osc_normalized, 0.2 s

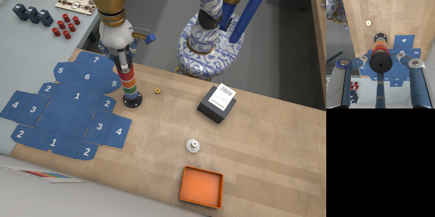R 532 -147 280, 0 -1 -100, 96 -29 1, 50, tips 0 -32 146, 29 17 146, -29 16 146. Base. Camera 797 107 718, -37 -14 -92, -46 88 5

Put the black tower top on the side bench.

[0.012, 0.063, 0.119, 0.000, -0.002, 0.032, 0.51, 0.000, 0.000, 0.000, 0.000, 0.000, 0.000, 0.000, 0.000, 0.000, 0.000, 0.000, 0.000]
